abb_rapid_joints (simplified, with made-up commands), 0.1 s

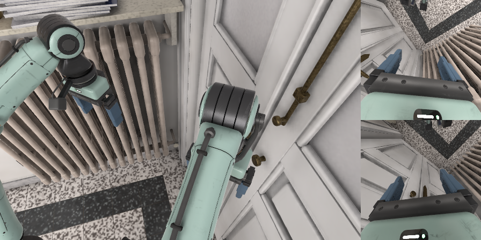R joints -92 14 -80 62 -12 109 5, 285 -178 1186, 2 -5 -100, -3 100 -5, 94. L joints -27 8 4 58 -22 111 22, 306 161 1179, 2 -5 -100, -3 100 -5, 94. Torso joints 244. Camera 86 -203 1633, 53 30 -79, 49 -87 0
T_ROB_R: MoveAbsJ [-91.8,14.2,-79.6,61.6,-11.5,109.5,5.2], v10, fine, tool0;
T_ROB_R: g_MoveTo 94.0;
T_ROB_L: MoveAbsJ [-27.1,8.0,4.1,58.3,-22.3,111.4,22.4], v10, fine, tool0;
T_ROB_L: g_MoveTo 94.0;
Set_torso [244.2];

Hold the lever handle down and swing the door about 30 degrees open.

T_ROB_R: MoveAbsJ [-102.1,12.8,-82.5,64.4,-24.1,107.7,2.4], v500, fine, tool0;
T_ROB_L: MoveAbsJ [-25.6,8.1,3.9,61.6,-14.6,100.0,29.4], v200, fine, tool0;
